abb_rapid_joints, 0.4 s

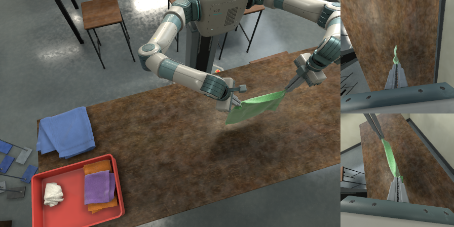R joints 108 39 -88 75 -54 85 -17, 685 -171 345, 1 56 -83, 85 -44 -30, 2. L joints 109 19 -82 68 -73 103 -37, 687 81 347, 0 -14 -99, 100 -1 0, 4. Torso joints 734. Base. Camera 1034 -548 1238, -40 8 -91, 28 96 -4
T_ROB_R: MoveAbsJ [108.1,39.3,-87.5,75.3,-53.7,84.6,-17.2], vmax, fine, tool0;
T_ROB_R: g_MoveTo 2.4;
T_ROB_L: MoveAbsJ [109.0,18.8,-82.2,67.8,-73.3,102.9,-37.0], vmax, fine, tool0;
T_ROB_L: g_MoveTo 4.2;
Set_torso [734.1];
Set_base [0.0,0.0,0.0];

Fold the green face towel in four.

T_ROB_R: MoveAbsJ [103.7,41.7,-88.1,81.0,-56.1,79.5,-17.0], vmax, fine, tool0;
T_ROB_R: g_MoveTo 2.1;
T_ROB_L: MoveAbsJ [104.8,21.1,-83.1,74.6,-75.4,98.6,-34.2], vmax, fine, tool0;
T_ROB_L: g_MoveTo 2.0;
Set_base [0.0,-0.2,0.0];
